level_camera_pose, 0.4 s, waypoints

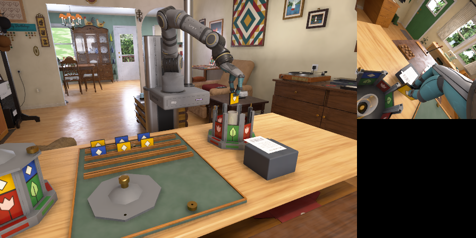R 211 162 782, 1 100 -2, 53 -2 -85, 1, tips 12 30 105, 17 42 105, 3 45 104. Base. Camera 381, -1 32 95, 100 2 0
R553540446501600498553498415001t500500500i500500500m500500500 B500500500

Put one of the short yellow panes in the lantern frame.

R567544446501600497555497416000t503514495i500494497m500498499
